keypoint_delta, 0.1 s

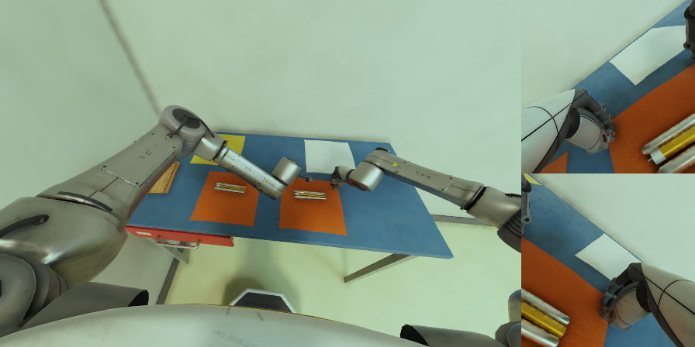R 338 647 466, 0 100 3, 12 -3 99, 3, tips 18 43 133, 24 62 135, 6 63 135, -11 63 131. L 115 647 490, 0 100 2, -10 2 -99, 0, tips 19 -51 130, 25 -60 133, 6 -58 133, -11 -61 132. Base. Head 6 50. Camera 795, 0 77 64, 100 0 0

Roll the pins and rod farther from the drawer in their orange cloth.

R500500499500501505499501496t503527487i498485493m500492496r500498500 L500499499t499501500i499502500m501499501 B500500500 E500500
